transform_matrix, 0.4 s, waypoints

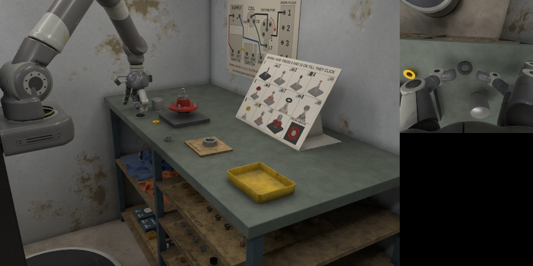R 525 302 25, 0 0 -100, 7 100 0, 41, tips 0 -33 158, 30 123 158, 0 31 160, -30 125 157. Base. Camera -48 -1168 484, 48 80 -35, 85 -52 -1
matrix: -0.998 0.065 0.003 0.525 0.065 0.998 0.000 0.302 -0.003 0.000 -1.000 0.025; gripper: 0.041; thumb: 0.000 -0.033 0.158; index: 0.030 0.123 0.158; middle: 0.000 0.031 0.160; ring: -0.030 0.125 0.157
base: 0.000 0.000 0.000

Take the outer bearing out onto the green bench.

matrix: -0.998 0.066 0.001 0.525 0.066 0.998 -0.001 0.301 -0.001 -0.001 -1.000 0.033; gripper: 0.043; thumb: 0.000 -0.036 0.162; index: 0.030 0.125 0.156; middle: 0.000 0.034 0.163
